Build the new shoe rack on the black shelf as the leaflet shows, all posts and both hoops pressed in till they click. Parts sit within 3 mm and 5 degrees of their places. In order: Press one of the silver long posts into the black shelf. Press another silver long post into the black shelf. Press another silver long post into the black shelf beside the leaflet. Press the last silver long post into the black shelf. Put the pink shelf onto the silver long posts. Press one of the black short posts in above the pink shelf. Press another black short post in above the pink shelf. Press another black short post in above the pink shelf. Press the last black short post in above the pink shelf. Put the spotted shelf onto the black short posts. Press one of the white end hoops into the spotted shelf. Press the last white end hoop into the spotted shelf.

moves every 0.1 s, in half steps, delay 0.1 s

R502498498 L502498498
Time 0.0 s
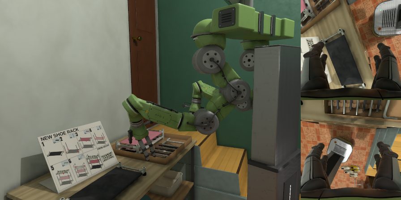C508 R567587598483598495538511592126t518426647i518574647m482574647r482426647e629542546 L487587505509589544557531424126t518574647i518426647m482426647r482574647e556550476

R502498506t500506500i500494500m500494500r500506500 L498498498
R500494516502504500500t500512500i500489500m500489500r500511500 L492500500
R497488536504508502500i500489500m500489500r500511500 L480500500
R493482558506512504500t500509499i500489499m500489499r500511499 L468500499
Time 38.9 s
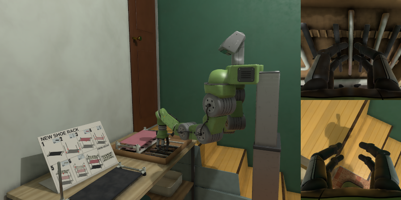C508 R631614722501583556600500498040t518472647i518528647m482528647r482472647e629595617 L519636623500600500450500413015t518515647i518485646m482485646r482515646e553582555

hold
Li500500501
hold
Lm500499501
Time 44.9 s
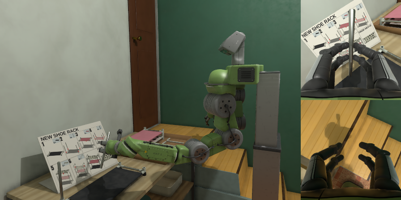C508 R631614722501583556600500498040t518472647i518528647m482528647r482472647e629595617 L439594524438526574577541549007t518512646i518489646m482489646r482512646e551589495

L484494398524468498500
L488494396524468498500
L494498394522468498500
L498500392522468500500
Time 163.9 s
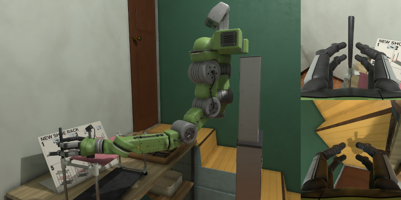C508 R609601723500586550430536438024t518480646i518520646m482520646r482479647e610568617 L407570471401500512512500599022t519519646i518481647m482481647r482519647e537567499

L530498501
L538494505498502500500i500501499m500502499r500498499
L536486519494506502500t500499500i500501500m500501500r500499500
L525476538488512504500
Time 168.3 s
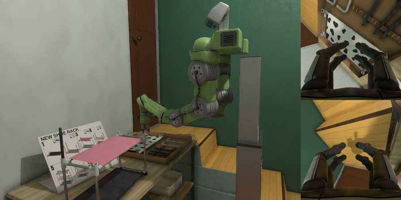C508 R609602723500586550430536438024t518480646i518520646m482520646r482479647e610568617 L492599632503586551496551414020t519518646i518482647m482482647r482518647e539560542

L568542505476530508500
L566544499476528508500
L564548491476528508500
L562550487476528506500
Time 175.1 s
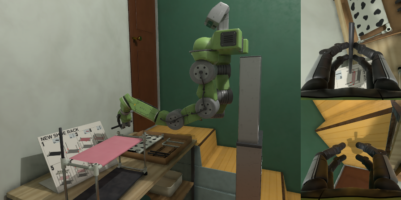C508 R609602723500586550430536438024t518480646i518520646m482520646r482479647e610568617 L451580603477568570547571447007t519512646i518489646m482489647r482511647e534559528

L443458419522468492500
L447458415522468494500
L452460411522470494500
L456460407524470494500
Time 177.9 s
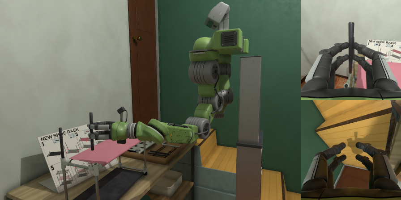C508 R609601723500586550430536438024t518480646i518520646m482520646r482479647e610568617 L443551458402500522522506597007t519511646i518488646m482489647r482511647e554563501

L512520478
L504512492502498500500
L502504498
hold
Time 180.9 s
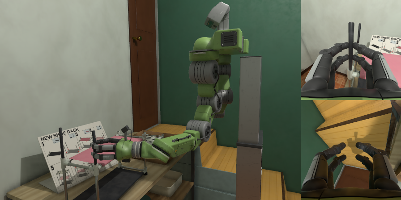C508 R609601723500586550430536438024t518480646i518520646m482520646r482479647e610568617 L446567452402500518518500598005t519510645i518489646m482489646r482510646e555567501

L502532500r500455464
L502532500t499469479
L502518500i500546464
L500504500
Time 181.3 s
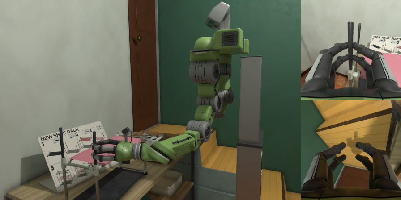C508 R610602723500587550430535438024t518480646i518520646m482520646r482479647e610568617 L446568452402498518518501598004t519509644i518489646m482490646r482510645e555568501

L500494500
L500488500
L504486500
hold
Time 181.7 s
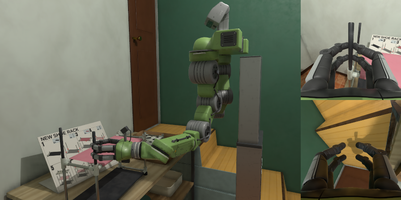C508 R609601723500586550430536438024t518480646i518520646m482520646r482479647e610568617 L445567453402500518518500598004t518509645i518490646m482490646r482509645e555567502

hold
hold
L502498498
L502500498
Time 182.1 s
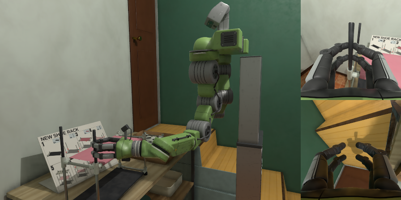C508 R609601723500586550430536438024t518480646i518520646m482520646r482479647e610568617 L446566453402500518518500598004t518509645i518490646m482490646r482509645e555567502

L502506498
L502510500t500478488i500533480m500534479r500468480
L502506500t500495498i500509497m500509497r500491497
Lt500501500i500500501m500500501r500500501
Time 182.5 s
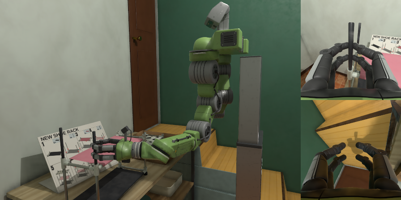C508 R609601723500586550430536438024t518480646i518520646m482520646r482479647e610568617 L446567453402500518518500598004t518510645i518489646m482489646r482509645e555567502

Lt500501500i500499500m500499500r500501500
Lt500501499i500499499m500499499r500501499
Lt500501499i500499499m500499499r500501499
Lt500505500i500495499m500494499r500505499
Lt500507501i500494500m500493500r500507500
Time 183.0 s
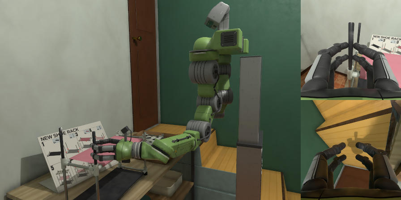C508 R609601723500586550430536438024t518480646i518520646m482520646r482479647e610568617 L446567453402500518518500598011t518513645i518486646m482486646r482513646e555567501

Lm500495500r500506501
Lt500502501
Lt500500501i500499500
hold
hold
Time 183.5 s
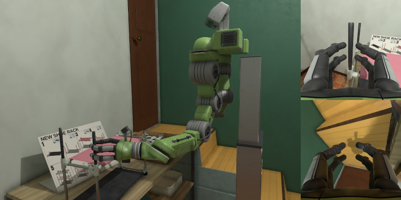C508 R609601723500586550430536438024t518480646i518520646m482520646r482479647e610568617 L446567453402500518518500598022t518519647i518481646m482481646r482519647e555567501

hold
L508500498
L516500496
L528498496t500501500
L536498501498502500500t500498500i500502500m500502500r500497500
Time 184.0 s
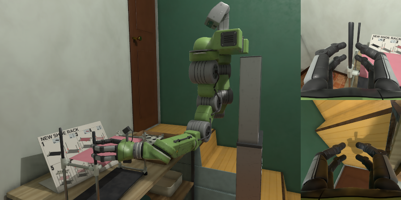C508 R609601723500586550430536438024t518480646i518520646m482520646r482479647e610568617 L448567452402500518518500598022t518518647i518481646m482481646r482519647e556568502

L530494519494508500500t500496499i500504499m500505499r500495499
L515492538488516498500t500487495i500517493m500518493r500482493
L495488562484524498500t500499500i500501500m500501500r500499500
L477486580480528498500t500492497i500511496m500511496r500489496
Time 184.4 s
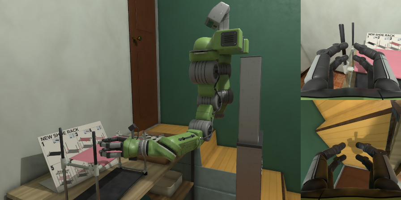C508 R609601723500586550430536438024t518480646i518520646m482520646r482479647e610568617 L452566458403502525525506597005t518511644i518489643m482490643r482509644e558568504

L468486589478530498500t500506503i500493504m500492504r500508504
L468486593476532498500
L472488594476534498500
L476490594478534498500r500504501
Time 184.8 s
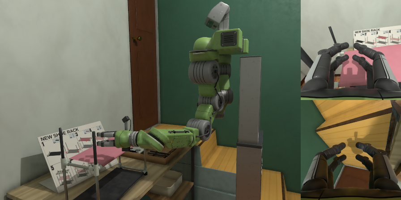C508 R609601723500586550430536438024t518480646i518520646m482520646r482479647e610568617 L446564477411509544545520587013t518515646i518486646m482486646r482514646e556567504

L480492594478534498500
L484494594478534498500
L490496594478534500500
L494496594476534500500
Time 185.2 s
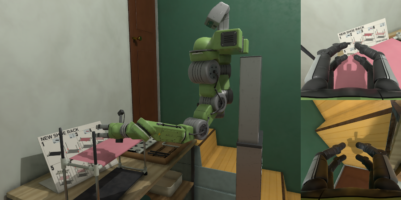C508 R609601723500586550430536438024t518480646i518520646m482520646r482479647e610568617 L443563498424519562565532569016t518516647i518484647m482484647r482516647e552565504

L498498592476532500500
L502498590478532502500
L504500590478534502500
L506500588478534502500
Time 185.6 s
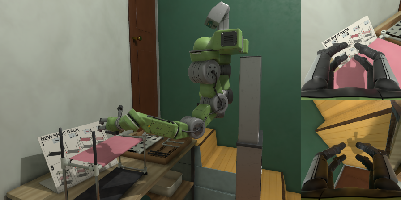C508 R609601723500586550430536438024t518480646i518520646m482520646r482479647e610568617 L443563518440530574578543546016t518516647i518484647m482484647r482516647e548563505

L513500584478534502500
L517502582478534504500
L519500582478532504500
L521502580478532504500
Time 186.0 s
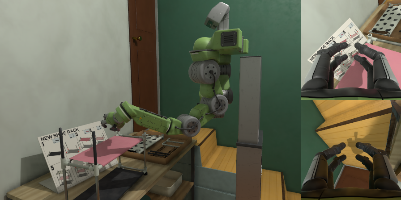C508 R609601723500586550430536438024t518480646i518520646m482520646r482479647e610568617 L446564536458542580585550519016t518516647i518484647m482484647r482516647e543561506

L525502576480534504500
L527502574480534504500
L529502573480532506500
L531500573480532506500
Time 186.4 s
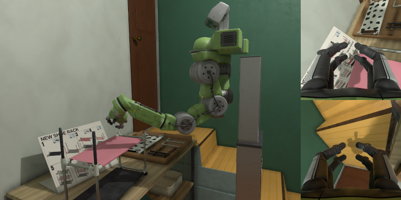C508 R609601723500586550430536438024t518480646i518520646m482520646r482479647e610568617 L451565553475554581584553491016t518516647i518484647m482484647r482516647e539559510

L533500569478534506500
L535502567478534506500
L535500565480534508500
L539502563482532508500
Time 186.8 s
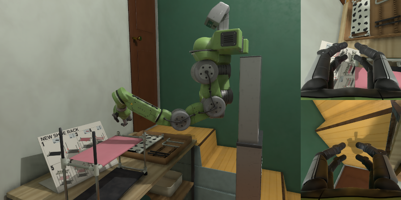C508 R609601723500586550430536438024t518480646i518520646m482520646r482479647e610568617 L458566568491565575576553463016t518516647i518484647m482484647r482516647e535556515

L539500559482532508500
L541500557480532508500
L543498555480534510500
L543498553482534510500
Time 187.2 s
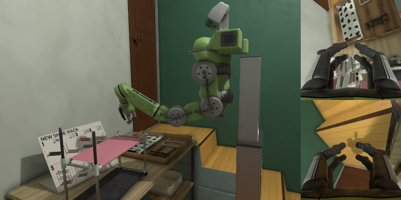C508 R609601723500586550430536438024t518480646i518520646m482520646r482479647e610568617 L467567580504575566561550439016t518516647i518484647m482484647r482516647e533553521

L543498551482534510500
L545498547482532510500
L545496547482532512500
L545496545482532512500
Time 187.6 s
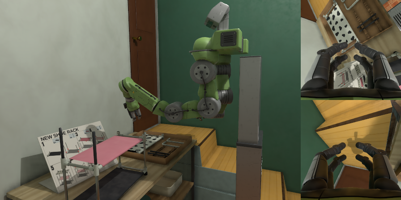C508 R609602723500586550430536438024t518480646i518520646m482520646r482479647e610568617 L476567591512584553540545420016t518516647i518484647m482484647r482516647e532549527

L545496543482534512500
Re500502500 L545494543484534512500e507470534
Re500504500 L545494541484532514500e513466532
L547492539484532514500
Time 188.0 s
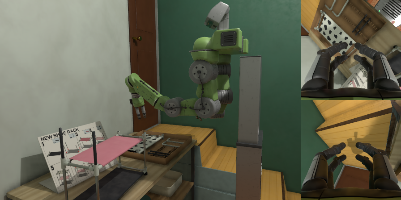C508 R609601723500586550430536438024t518480646i518520646m482520646r482479647e610568617 L486567600515591538515536408016t518516647i518484647m482484647r482516647e533544535

L547492537484532514500
L547490537486532514500
L549490535486534516500
L549488531486534516500
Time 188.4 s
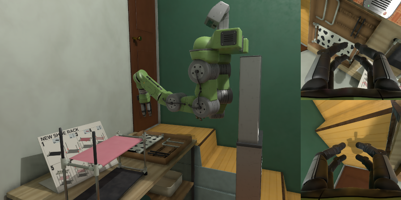C508 R609602723500586550430536438024t518480646i518520646m482520646r482479647e610568617 L496565608512596524490525404016t518516647i518484647m482484647r482516647e536538542

L552488527484532514500
L554488523482532514500
L554494519482530512500
L550502517484528512500
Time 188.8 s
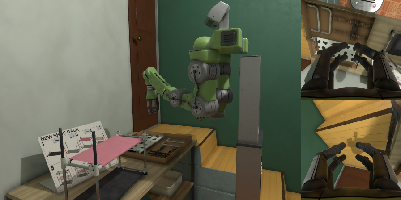C508 R609602723500586550430536438024t518480646i518520646m482520646r482479647e610568617 L506563613506599510465511407016t518516647i518484647m482484647r482516647e541533548

L540524511488524510500
L530548507490518506500
L518578502e512542498
Re500502502 L508598498498504500500e510550488
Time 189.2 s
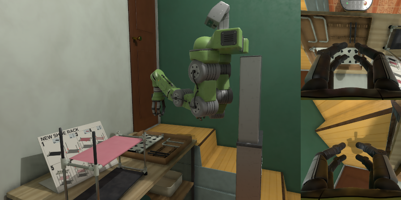C508 R609602723500586550430536438024t518480646i518520646m482520646r482479647e610568617 L514570616501600500451500413016t518516647i518484647m482484647r482516647e545534551

Re500498502 L502610498e508558484
L500610498502500502500
L500614496
L500614496
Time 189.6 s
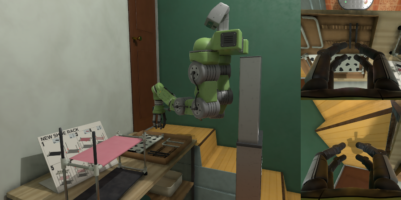C508 R609602723500586550430536438024t518480646i518520646m482520646r482479647e610568617 L514593616500600499450499413016t518516647i518484647m482484647r482516647e547545549

L500612498
L500608498
L500596498
L500578496
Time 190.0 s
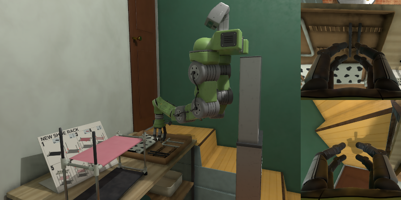C508 R609602723500586550430536438024t518480646i518520646m482520646r482479647e610568617 L514617616500600499450499413016t518516647i518484647m482484647r482516647e548556547

L500550496
L500528496
L500512498
hold
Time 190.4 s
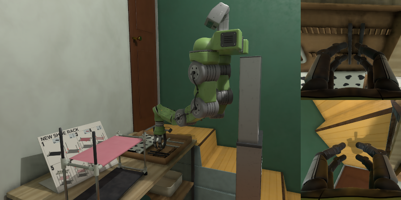C508 R609602723500586550430536438024t518480646i518520646m482520646r482479647e610568617 L514627616500600499450500413016t518516647i518484647m482484647r482516647e548561547

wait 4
L502498496
hold
hold
hold
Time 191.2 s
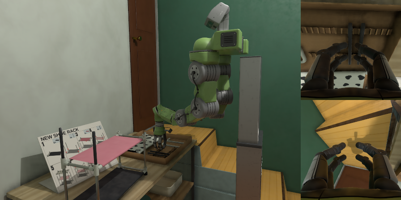C508 R609602723500586550430536438024t518480646i518520646m482520646r482479647e610568617 L514627616500600500450500413016t518516647i518484647m482484647r482516647e548561546

L500508498
L500518500
L500526502
L500528502
L502530498
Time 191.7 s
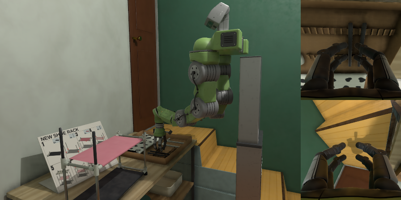C508 R609602723500586550430536438024t518480646i518520646m482520646r482479647e610568617 L514630616500600500450500413016t518516647i518484647m482484647r482516647e548562547

L502526498
L502518498
L500512498
hold
